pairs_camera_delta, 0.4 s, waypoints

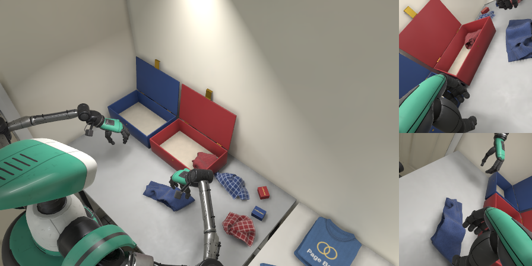R -77 239 1271, 0 68 73, -72 -50 47, 56, tips 15 11 124, 21 82 125, 4 82 125, -12 82 121, -28 85 110. L -377 40 1442, 1 68 73, -98 15 -12, 36, tips 15 -21 124, 21 -72 125, 4 -72 125, -12 -72 121, -27 -75 109. Base. Camera 1205, -1 -69 -73

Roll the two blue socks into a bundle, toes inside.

R: position x=+19 y=+21 z=+4 rotation rx=+6.5 ry=-2.8 rz=+7.1 grip=+1 thumb thumb_x=+0 thumb_y=+0 thumb_z=+0 index index_x=+0 index_y=+0 index_z=+0 ring ring_x=+0 ring_y=+0 ring_z=+0 | L: position x=+0 y=+0 z=+0 grip=+1 thumb thumb_x=+0 thumb_y=+1 thumb_z=+0 index index_x=+0 index_y=+0 index_z=+0 middle middle_x=+0 middle_y=+0 middle_z=+0 ring ring_x=+0 ring_y=+0 ring_z=+0 little little_x=+0 little_y=+0 little_z=+0 | base forward=+0 left=+0 turn_left=+0.0
